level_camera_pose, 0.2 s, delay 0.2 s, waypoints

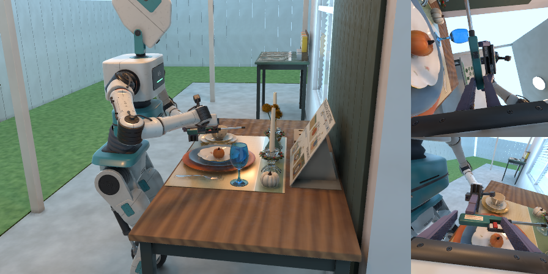R -39 511 1718, -6 45 89, 100 -1 8, 118. L -70 532 1744, 4 -19 -98, -3 -98 19, 21. Base. Camera 679, -1 31 95, 100 3 0
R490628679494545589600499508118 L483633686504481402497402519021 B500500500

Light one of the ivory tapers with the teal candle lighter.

R490629680494545589600499508078 L483633686504482402496402518000
